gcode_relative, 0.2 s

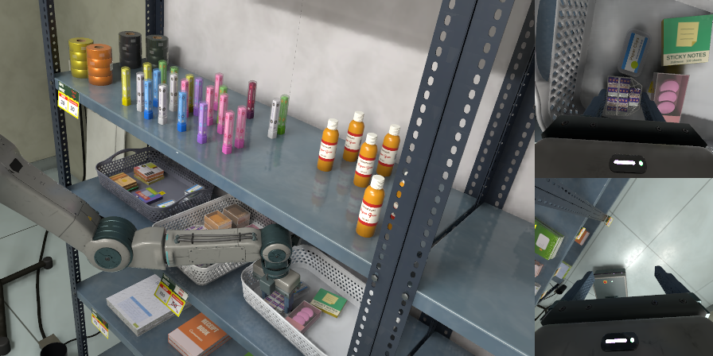R 725 -240 124, 0 0 -100, 0 -100 0, 110. L 783 282 19, 14 16 -98, 75 -66 0, 60. Camera 621 -659 908, 9 86 -49, 99 -4 11

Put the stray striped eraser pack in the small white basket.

T2 G91 G1 X0.3 Y-0.2 Z13.9 A0.0 B0.2 C0.0 S57.4
